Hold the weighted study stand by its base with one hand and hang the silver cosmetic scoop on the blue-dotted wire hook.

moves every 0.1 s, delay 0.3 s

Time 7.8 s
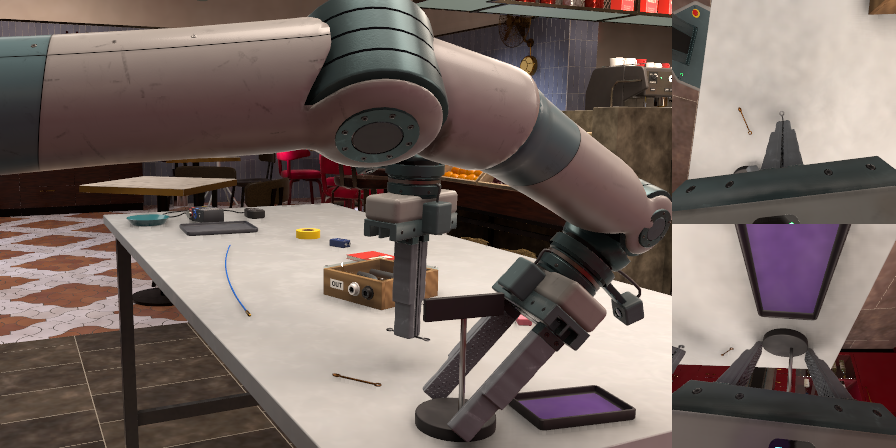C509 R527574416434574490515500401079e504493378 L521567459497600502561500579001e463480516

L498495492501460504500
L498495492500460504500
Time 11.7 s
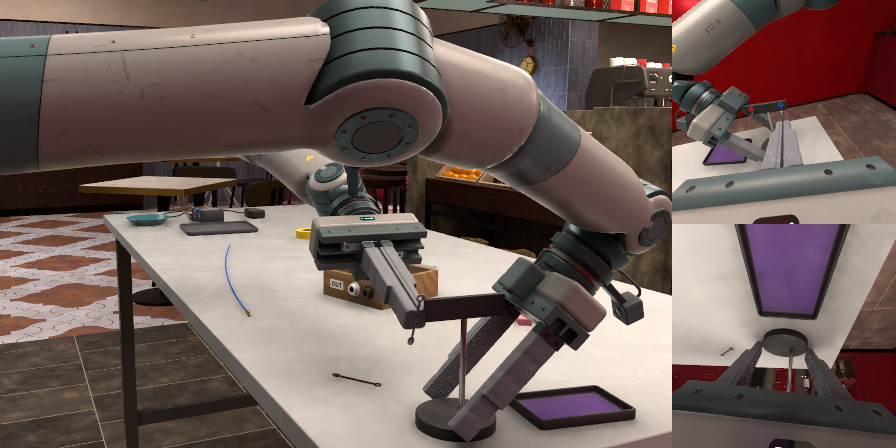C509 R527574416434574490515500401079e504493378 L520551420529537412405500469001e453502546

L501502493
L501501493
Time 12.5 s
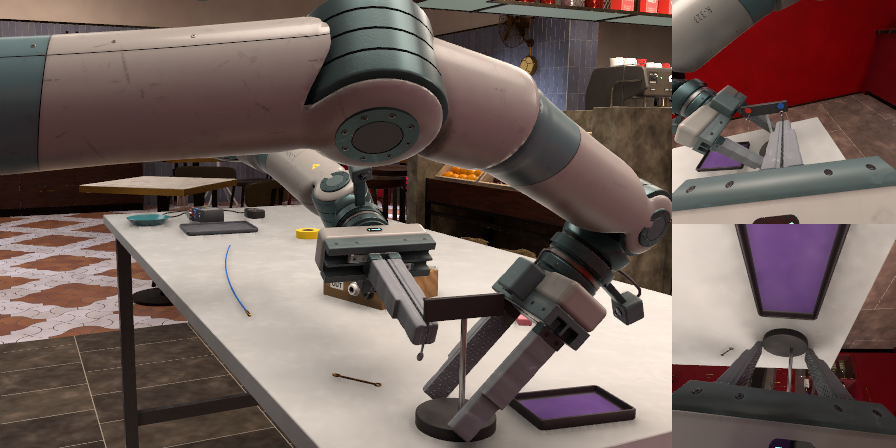C509 R527574416434574490515500401079e504493378 L522554416529537412405500469001e455504542

L499499500500500500518
hold
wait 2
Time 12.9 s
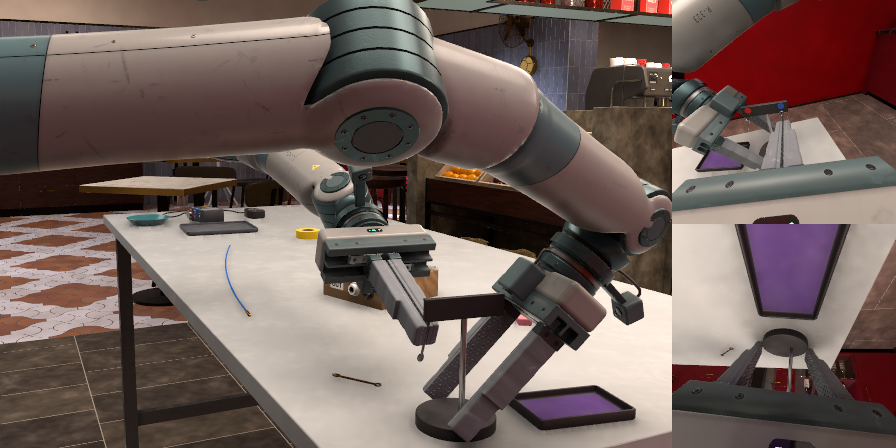C509 R527574416434574490515500401079e504493378 L522554416529537412405500469001e455504542

hold
L498498503
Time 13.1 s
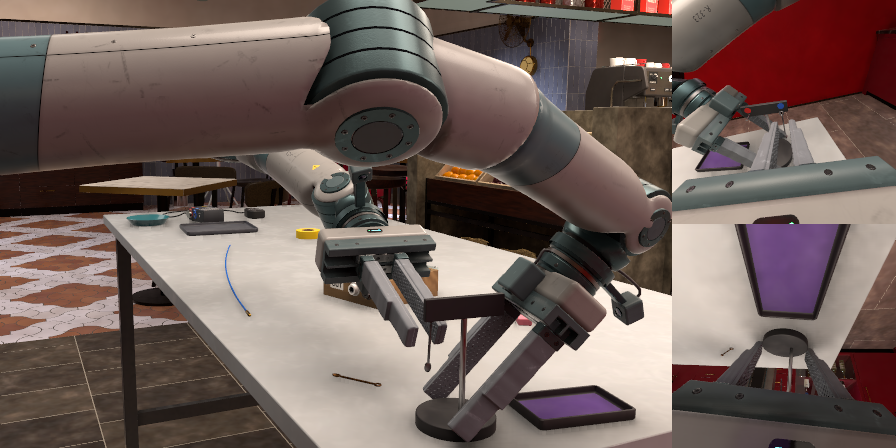C509 R527574416434574490515500401079e504493378 L522554416529537412405500469019e455504542

L497496506
L495494512
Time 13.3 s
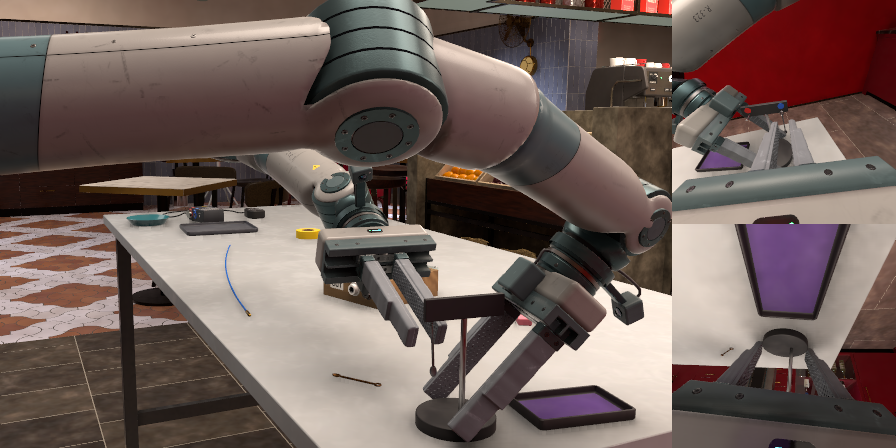C509 R527574416434574490515500401079e504493378 L522554416529537412405500469019e455504542

L492491518
L490488527
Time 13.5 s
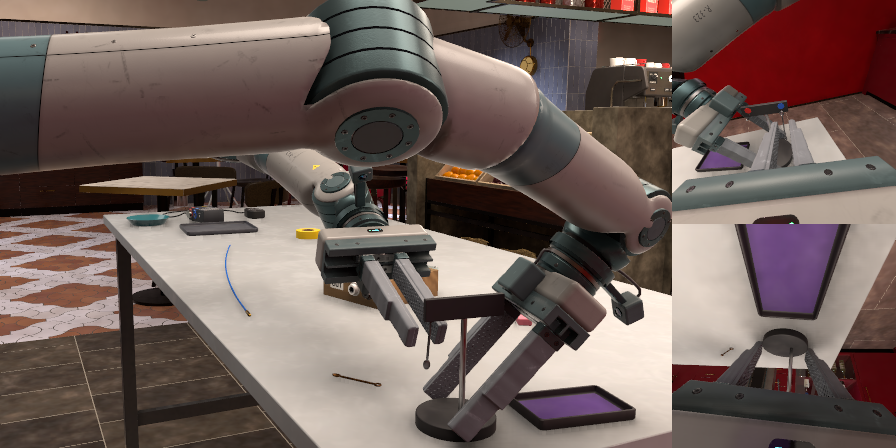C509 R527574416434574490515500401079e504493378 L522554416529537412405500469019e455504542

L488485533
L487484536
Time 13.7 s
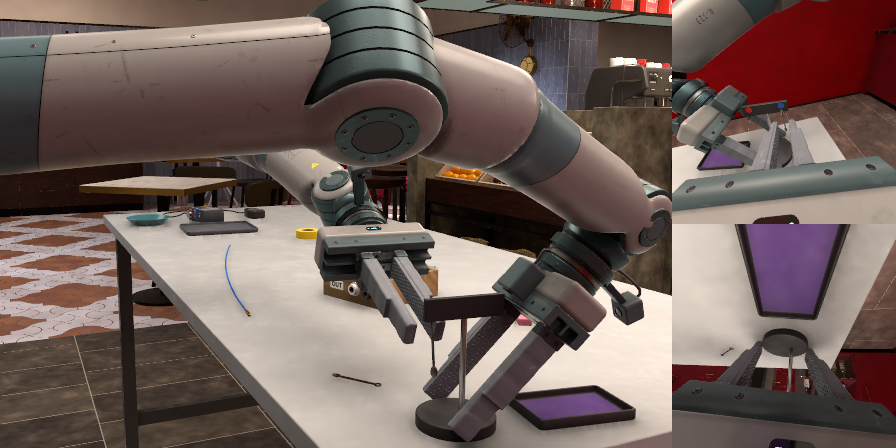C509 R527574416434574490515500401079e504493378 L522553417529537412405500469019e454504544

L487484534
L489487526
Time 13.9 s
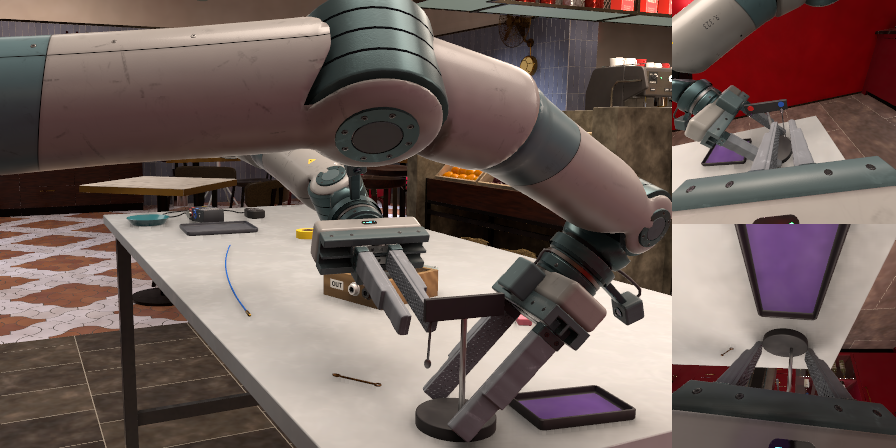C509 R527574416434574490515500401079e504493378 L520551423529537412405500468019e451502549

R498499500500500500528 L492491518
L495495510
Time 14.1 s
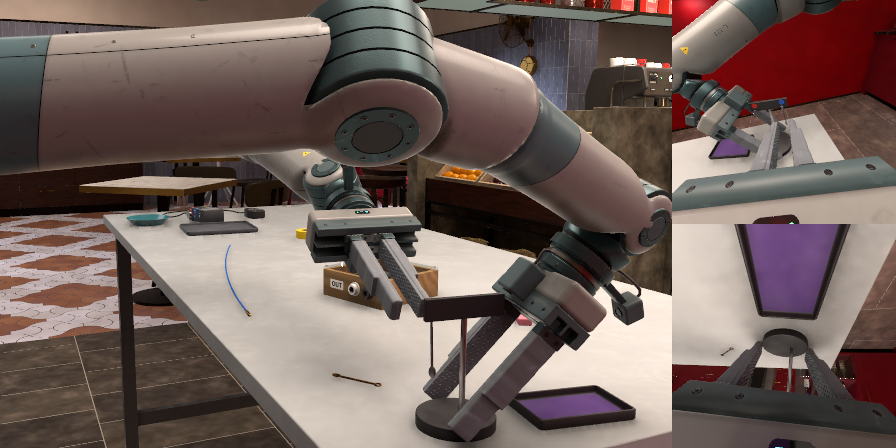C509 R527574416434574490515500401079e504493378 L518548429529537412405500468019e447500554

hold
R499499500
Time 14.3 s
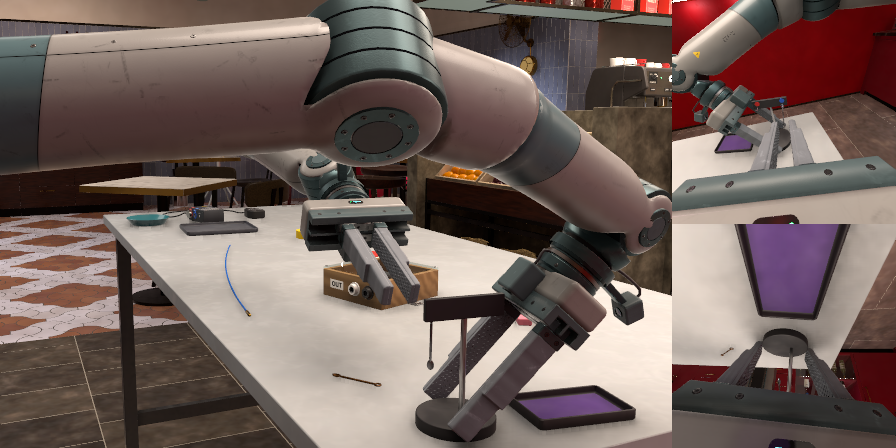C509 R527574416434574490515500401079e504493378 L516546433529537412405500468019e445499557

hold
R501497500
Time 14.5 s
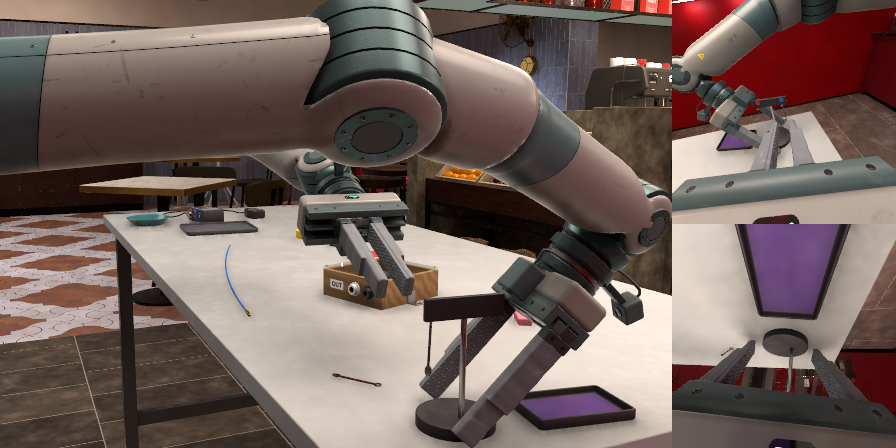C509 R526574416434574490515500401107e504494378 L516546435529537412405500469019e444499558

R502495500
R506490501e501511509
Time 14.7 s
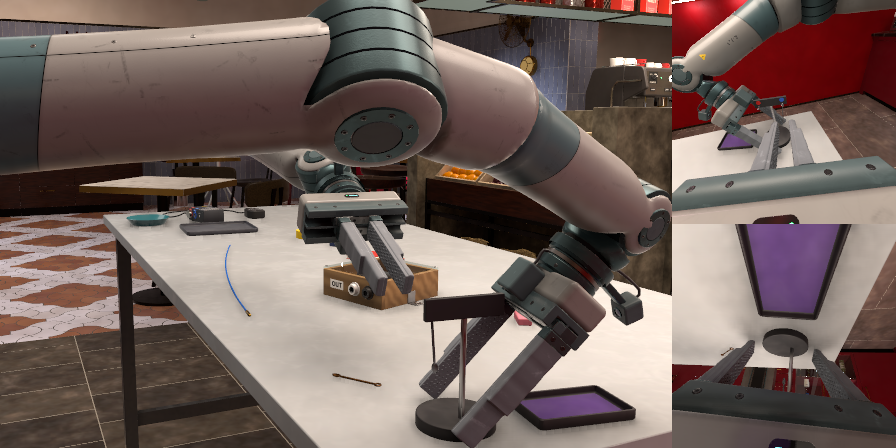C509 R526574416434574490515500401107e504494378 L516546435529537412405500469019e444499558

R510485502
R515479502
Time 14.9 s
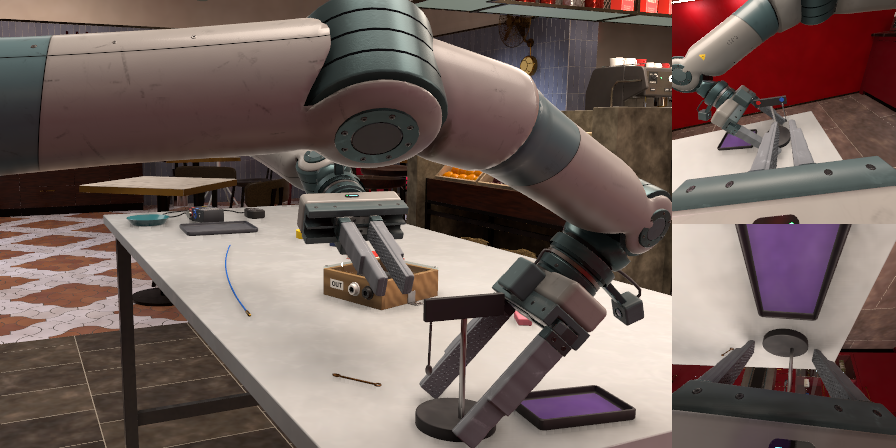C509 R527574416434574490515500401107e504494378 L516546435529537412405500469019e444499558

R517475502
R514476502
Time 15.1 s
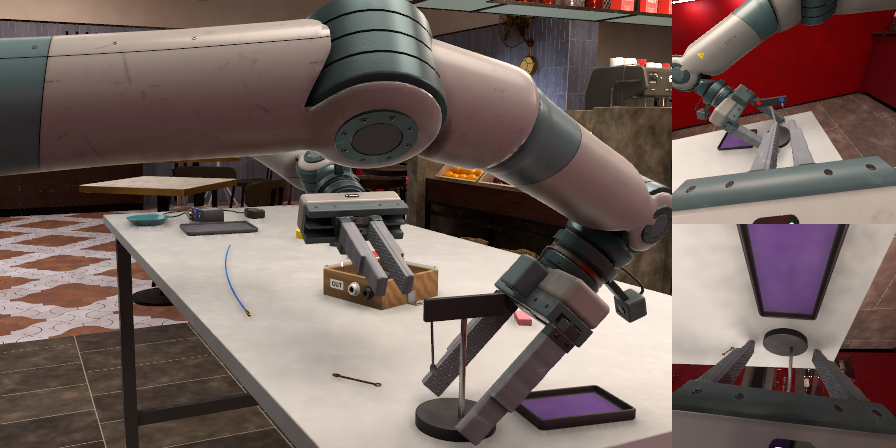C509 R528572417434574490515500401107e504495379 L516546435529537412405500469019e444499558

R510480501e497503529
R507483501e496498534
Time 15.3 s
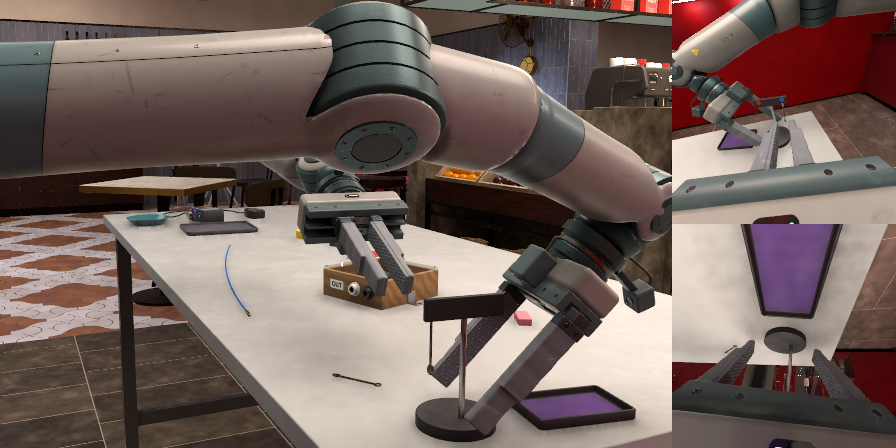C509 R530570417434574490515500401107e504495381 L516546435529537412405500469019e444499558

R505484501e494495531
R503485501e495497523
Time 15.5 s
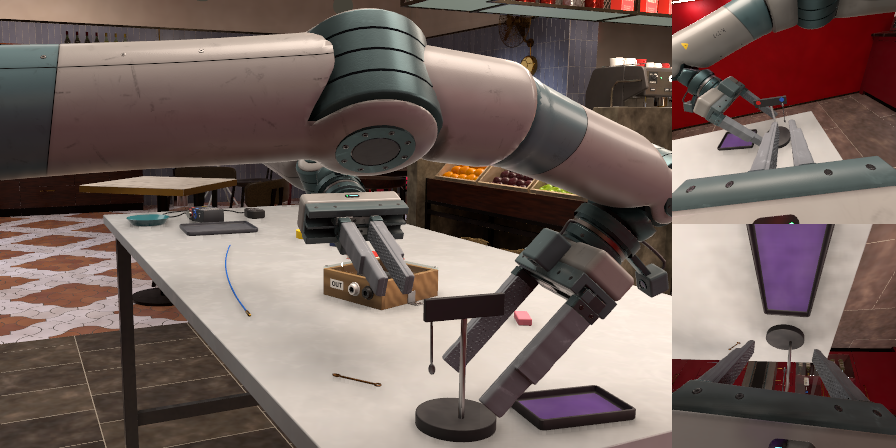C509 R534565417434574490514500401107e504496386 L516546435529537412405500469019e444499558

R501488500e497500514
R499494499500500499500e499503507
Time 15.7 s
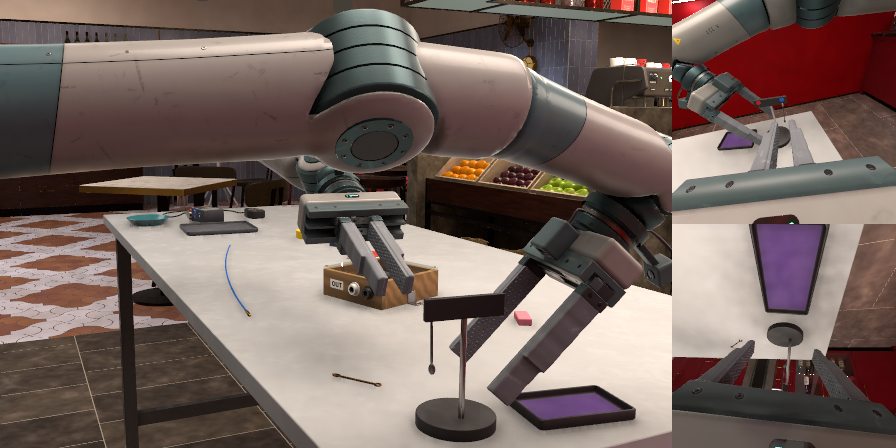C509 R535563417433574490514500401107e504495388 L516546435529537412405500469019e444499558

R498497499e500505505
Re500507504
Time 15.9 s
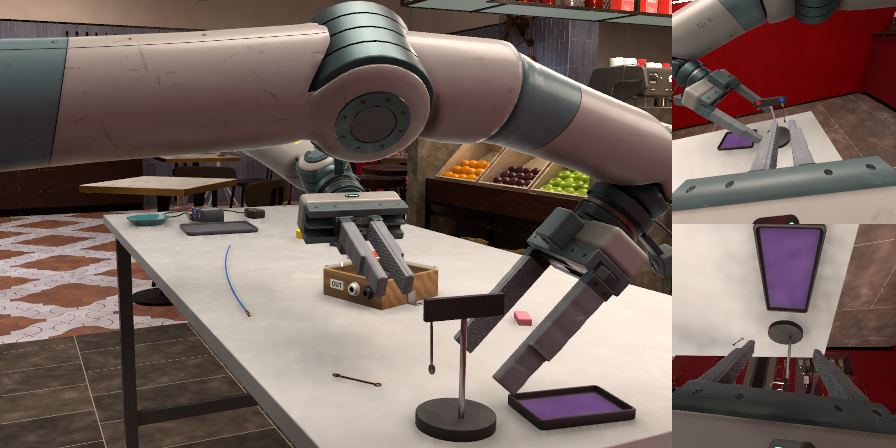C509 R536561418434574490515500401107e503493392 L516546435529537412405500469019e444499558

hold
hold
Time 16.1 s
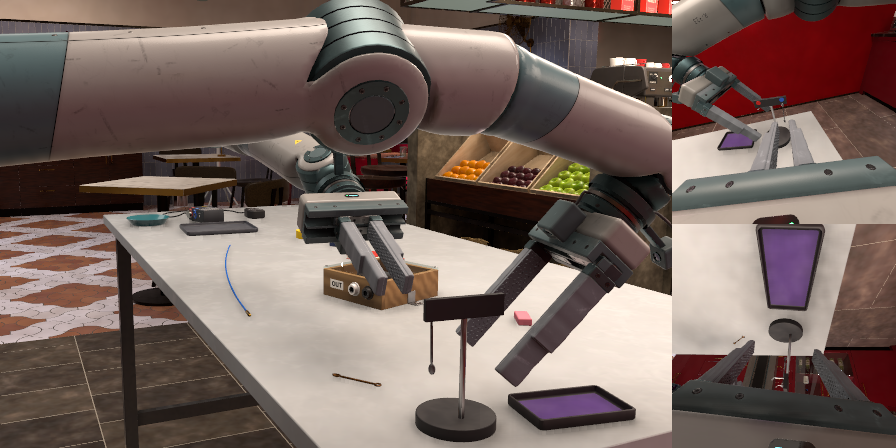C509 R536559418434575490515500401107e503492393 L516545435529537412405500469019e444499558

hold
hold
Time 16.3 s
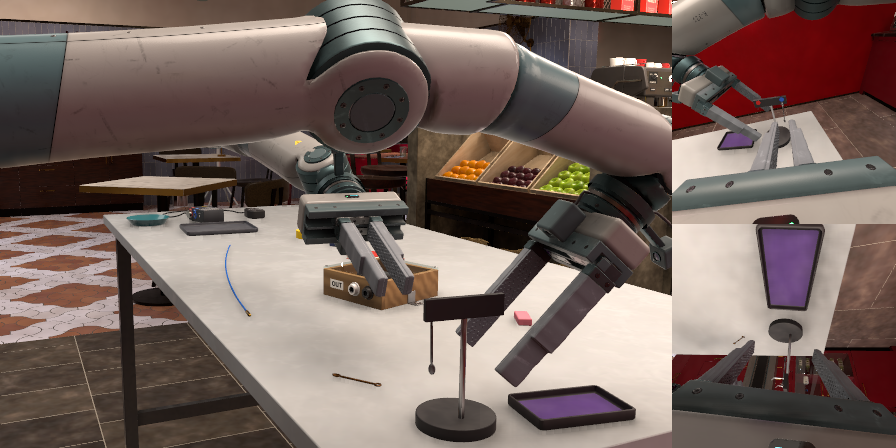C509 R536559418434575490515500401107e503491393 L516546435529537412405500469019e444499558

L499499499
hold
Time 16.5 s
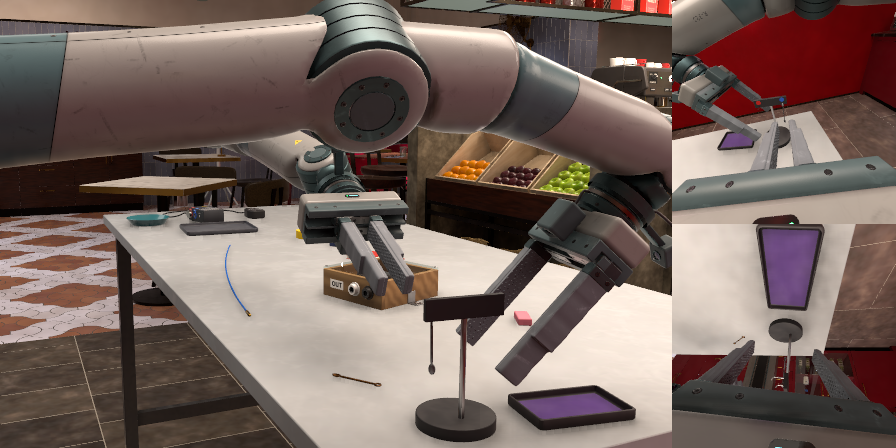C509 R536559418434575490515500401107e503491392 L516546435529537412405500469019e444499558

hold
hold
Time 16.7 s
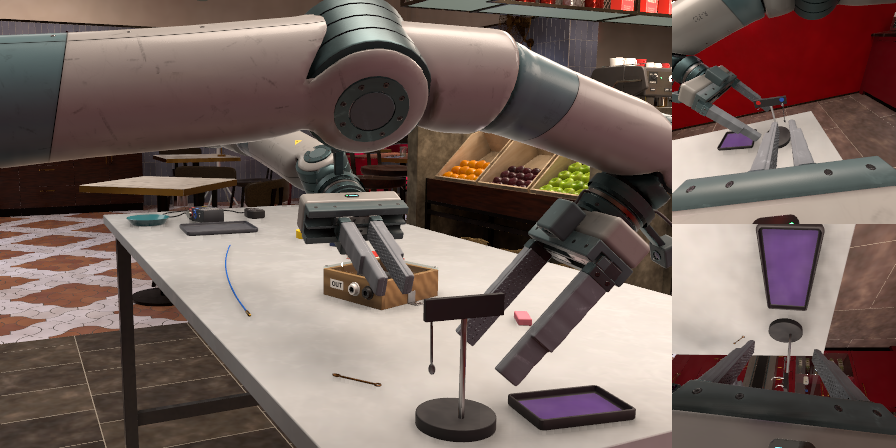C509 R536559418434575490515500401107e503491392 L516546435529537412405500469019e444499558

hold
hold
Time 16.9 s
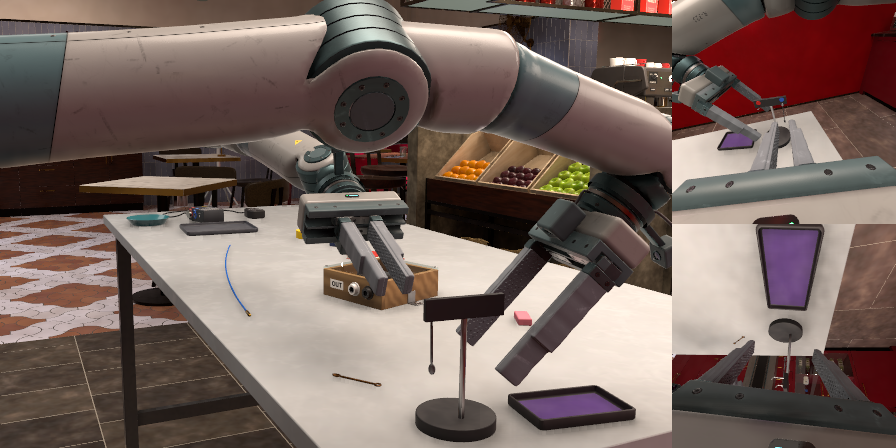C509 R536559418434575490515500401107e503491392 L516546435529537412405500469019e444499558

hold
hold
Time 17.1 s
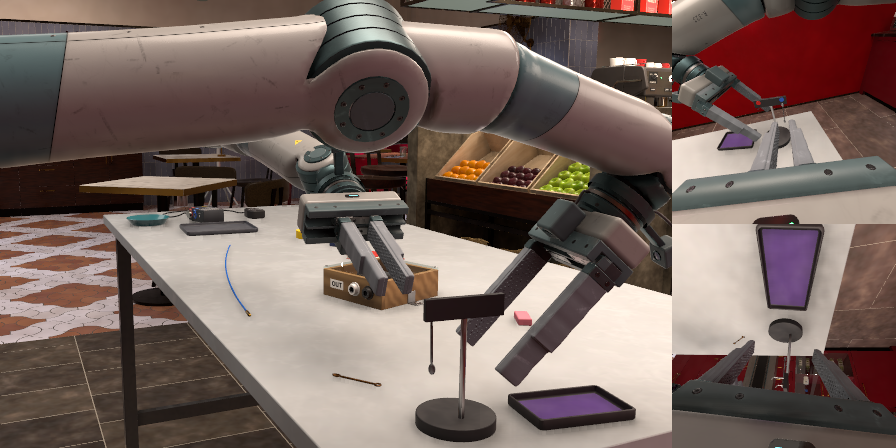C509 R536559418434575490515500401107e503491392 L516546435529537412405500469019e444499558

done
